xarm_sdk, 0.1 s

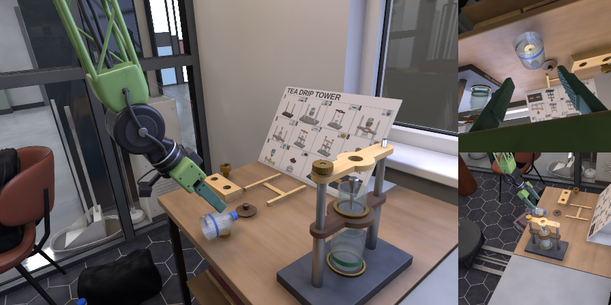R 875 47 115, 54 0 -84, 0 100 0, 79. Base. Camera 625 -455 445, 49 79 -37, 83 -55 -8
arm.set_servo_cartesian([874.9, 46.9, 114.7, 180.0, 33.0, 179.9])
arm.set_gripper_position(649)
base.move(0.0, 0.0, 0.0)

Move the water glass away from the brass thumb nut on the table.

arm.set_servo_cartesian([875.8, 46.6, 112.7, 179.9, 33.0, 179.8])
base.move(0.1, 0.0, 0.0)
